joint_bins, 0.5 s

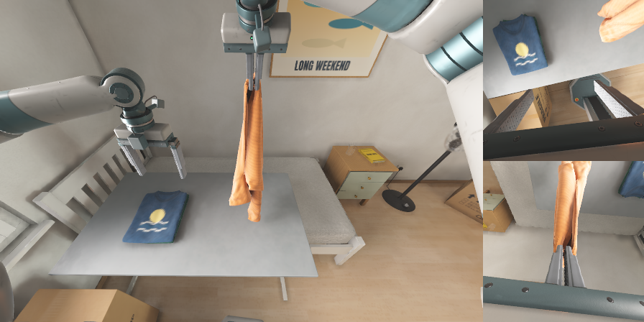R joints 118 13 -79 95 84 -100 81, 633 21 784, 57 0 -82, 0 100 0, 5. L joints 104 58 -89 122 104 -97 65, 489 301 548, 0 0 -100, 0 -100 0, 128. Torso joints 920. Base. Camera 141 10 915, 76 7 -65, 9 -100 0

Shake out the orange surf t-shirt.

128 128 128 128 128 128 128 6 128 128 128 128 128 128 128 255 130 128 128 128
